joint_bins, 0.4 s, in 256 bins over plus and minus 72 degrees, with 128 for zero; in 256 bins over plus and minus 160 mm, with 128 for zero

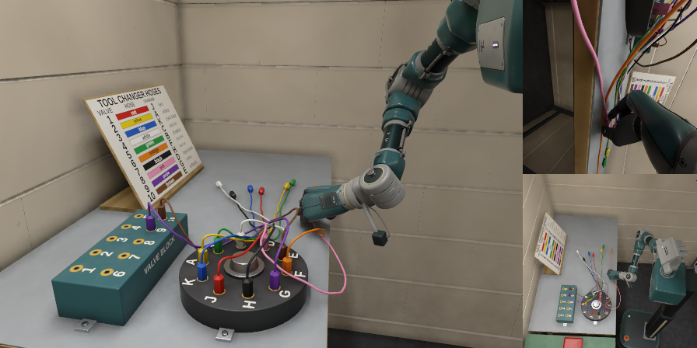R joints 32 53 -102 113 -33 -84 52, 373 -243 12, 39 -72 -57, 86 51 -6, 1, tips 15 36 124, 15 60 127, 6 44 71, -10 40 63, -21 39 57. Torso joints 870. Base. Camera 223 578 404, 31 -90 -32, -95 -32 1

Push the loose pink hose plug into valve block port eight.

132 131 127 136 130 124 125 0 127 125 130 127 131 130 128 128 126 128 128 125 128 128 125 128 128 128 128
